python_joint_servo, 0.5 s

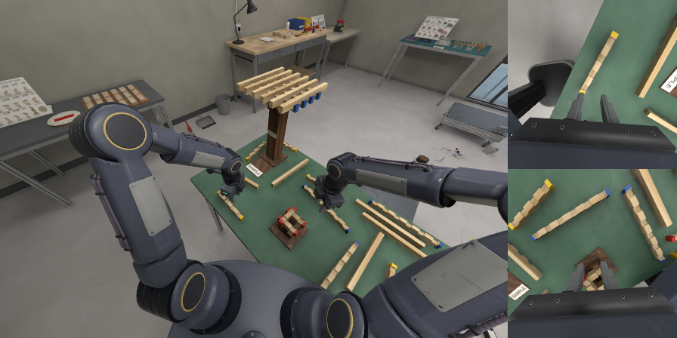R joints 12 26 27 112 -38 56 -71, 409 -171 189, 0 0 -100, -94 -34 0, 30. L joints -2 30 7 114 -35 44 -68, 409 170 143, 0 0 -100, 97 -23 0, 30. Torso joints 541. Base. Camera 49 15 772, 64 13 -76, 20 -98 0
right.servo_j([0.206, 0.455, 0.475, 1.959, -0.668, 0.976, -1.247])
right.gripper.move(0.030)
left.servo_j([-0.031, 0.523, 0.131, 1.995, -0.603, 0.776, -1.184])
left.gripper.move(0.030)
torso.move(0.541)
base.move(0.000, 0.000, 0.000)

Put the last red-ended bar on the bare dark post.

right.servo_j([0.201, 0.456, 0.476, 1.959, -0.670, 0.978, -1.242])
left.servo_j([-0.027, 0.522, 0.131, 1.996, -0.603, 0.774, -1.189])
base.move(-0.001, 0.035, -0.053)
